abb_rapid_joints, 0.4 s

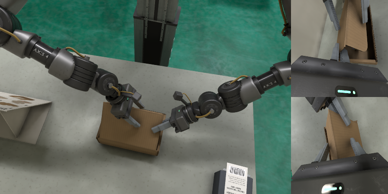R joints 65 17 -109 96 -29 -19 61, 429 39 154, 8 56 -82, 99 1 10, 67. L joints 37 44 -92 98 4 -4 -6, 460 110 141, 43 -76 -48, -72 3 -69, 6. Torso joints 938. Base. Camera 721 106 943, -42 -7 -90, -22 97 3
T_ROB_R: MoveAbsJ [65.2,16.5,-109.2,96.4,-29.1,-19.4,61.1], vmax, fine, tool0;
T_ROB_R: g_MoveTo 67.1;
T_ROB_L: MoveAbsJ [37.3,43.8,-91.7,97.5,4.4,-4.0,-6.1], vmax, fine, tool0;
T_ROB_L: g_MoveTo 6.1;
Set_torso [938.2];
Set_base [0.0,0.0,0.0];

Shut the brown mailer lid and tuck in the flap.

T_ROB_R: MoveAbsJ [64.8,16.5,-109.4,95.9,-28.7,-19.4,60.5], vmax, fine, tool0;
T_ROB_R: g_MoveTo 66.0;
T_ROB_L: MoveAbsJ [36.8,43.7,-91.7,97.4,5.3,-3.6,-6.9], vmax, fine, tool0;
T_ROB_L: g_MoveTo 4.8;
